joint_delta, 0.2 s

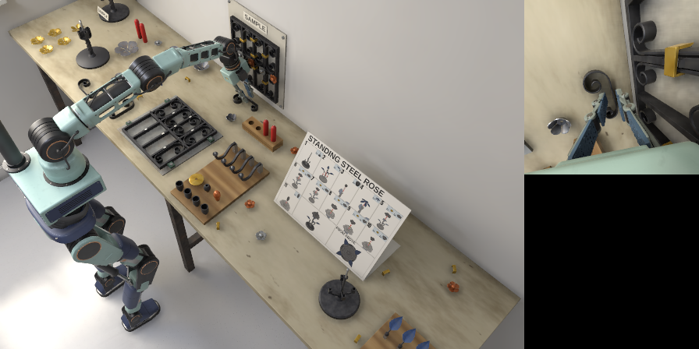R joints 5 74 17 37 -28 57 -81, 795 -33 38, 25 -13 -96, 97 5 25, 22. Torso joints 399. Base. Camera -162 -1185 1468, 40 45 -80, 74 -67 0

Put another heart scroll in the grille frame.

R500504498504499491503500 B500500500
